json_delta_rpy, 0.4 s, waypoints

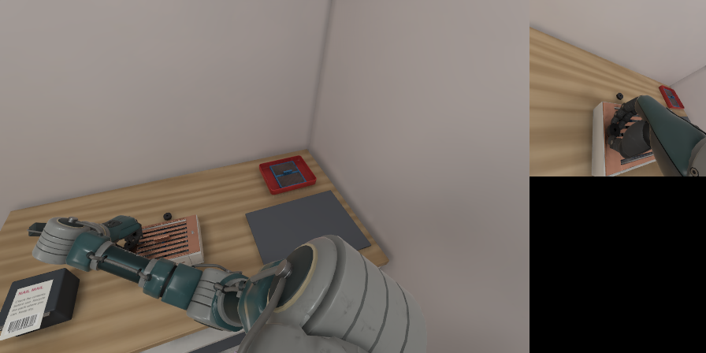R 584 -238 83, -1 0 -100, 21 -98 0, 18, tips 15 30 124, 24 64 125, 6 62 125, -10 43 55, -22 42 51. Base. Head -64 44. Camera 88 -77 692, 31 -65 -69, -90 -43 0

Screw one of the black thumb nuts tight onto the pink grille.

{"arm": {"position": {"x": 1.3, "y": 0.0, "z": 2.2}, "rotation": {"roll": 0.1, "pitch": 0.1, "yaw": 14.7}, "grip": 0.25, "thumb": {"thumb_x": -1.3, "thumb_y": -2.6, "thumb_z": 0.1}, "index": {"index_x": 0.1, "index_y": 2.4, "index_z": 0.1}, "middle": {"middle_x": 0.0, "middle_y": 4.1, "middle_z": 0.2}, "ring": {"ring_x": -0.1, "ring_y": 0.3, "ring_z": -0.2}, "little": {"little_x": 0.7, "little_y": -0.8, "little_z": 0.6}}, "base": {"forward": 0.1, "left": 0.0, "turn_left": 0.0}}
